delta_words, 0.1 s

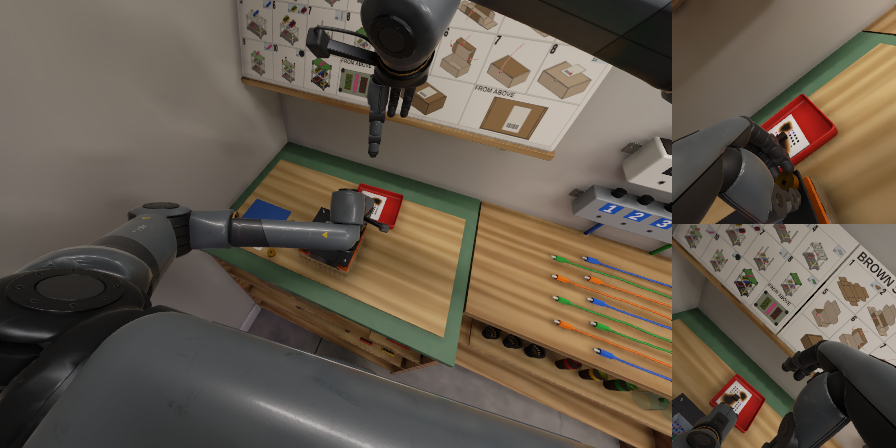R 77 258 378, 0 100 0, 27 0 96, 96, tips 17 -13 122, 29 106 123, 6 107 125, -18 107 121. L 79 610 417, 0 100 -1, -37 -1 -93, 17, tips 17 -30 123, 25 -64 124, 6 -64 123, -14 -42 56. Base. Head 16 56. Camera 711, 0 83 56, 100 0 0

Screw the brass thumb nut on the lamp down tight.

R right 1 L up 1 away 3 cw 9 close 15t502472488i499512495m500512494r500501500 B500500500
